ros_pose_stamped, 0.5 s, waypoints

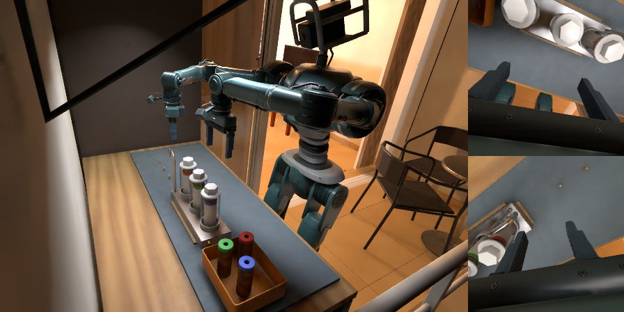R 507 -249 249, -1 1 -100, -33 -94 -1, 56. L 444 21 294, 0 0 -100, 14 -99 0, 99. Base. Camera 824 744 671, -47 -77 -44, -87 49 7
right_pose: {position: {x: 0.5073, y: -0.2487, z: 0.2492}, orientation: {x: -0.986, y: 0.168, z: 0.004, w: 0.004}}
right_gripper: {position: 0.0558}
left_pose: {position: {x: 0.4437, y: 0.0210, z: 0.2939}, orientation: {x: 0.998, y: 0.070, z: 0.000, w: 0.002}}
left_gripper: {position: 0.0986}
base: {forward: 0.0000, left: 0.0000, turn_left: 0.000}

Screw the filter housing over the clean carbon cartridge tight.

right_pose: {position: {x: 0.5073, y: -0.2488, z: 0.2493}, orientation: {x: -0.986, y: 0.168, z: 0.004, w: 0.004}}
left_pose: {position: {x: 0.3928, y: 0.0426, z: 0.2937}, orientation: {x: 0.997, y: 0.071, z: -0.004, w: 0.001}}
left_gripper: {position: 0.1100}
base: {forward: 0.0001, left: -0.0001, turn_left: 0.000}
